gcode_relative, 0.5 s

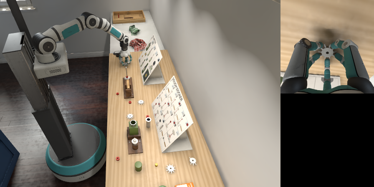R 662 291 18, 0 0 -100, 86 51 0, 48, tips 0 -32 146, 29 -9 146, 19 26 145, -19 26 146, -30 -10 145. Base. Camera 271 -1272 1059, 24 70 -67, 94 -34 -2

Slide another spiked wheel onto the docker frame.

G91 G1 X0.1 Y0.1 Z-2.9 A0.0 B0.0 C0.0 S22.5
M100 (thumb) 0.0 11.1 2.1
M100 (index) -4.5 1.5 3.0
M100 (middle) -5.8 -7.4 3.2
M100 (ring) 4.8 -6.6 3.2
M100 (little) 6.7 1.9 3.5
